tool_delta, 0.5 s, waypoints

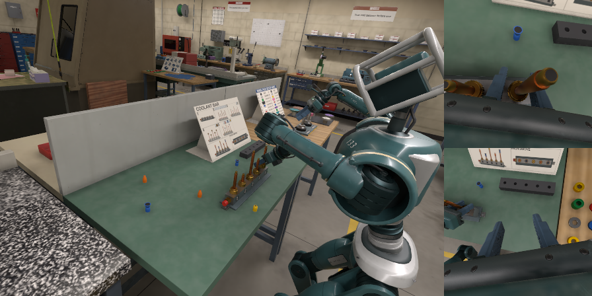R 440 323 1192, -60 79 14, 22 -1 98, 50. L 235 522 1008, -51 71 48, 69 1 73, 37. Base. Camera 586, 4 42 91, 99 -10 0

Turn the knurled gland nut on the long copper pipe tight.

R500499500500500500500 L486513486500500500499 B500500500
